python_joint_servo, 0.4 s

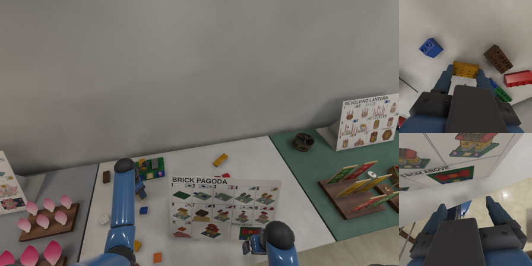R joints 2 -33 136 0 -103 0, 232 -221 79, 0 0 -100, -3 -100 0, 94. L joints 11 8 91 0 -100 127, 482 295 31, 0 0 -100, 67 74 0, 57. Torso joints 666. Base. Camera 109 0 852, 68 0 -73, 0 -100 0
right.servo_j([0.034, -0.575, 2.376, -0.001, -1.798, -0.005])
right.gripper.move(0.094)
left.servo_j([0.196, 0.148, 1.593, 0.001, -1.740, 2.210])
left.gripper.move(0.057)
torso.move(0.666)
base.move(0.000, 0.000, 0.000)

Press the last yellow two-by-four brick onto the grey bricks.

right.servo_j([0.035, -0.576, 2.376, -0.001, -1.798, -0.006])
left.servo_j([0.194, 0.153, 1.621, 0.001, -1.772, 2.208])
left.gripper.move(0.047)
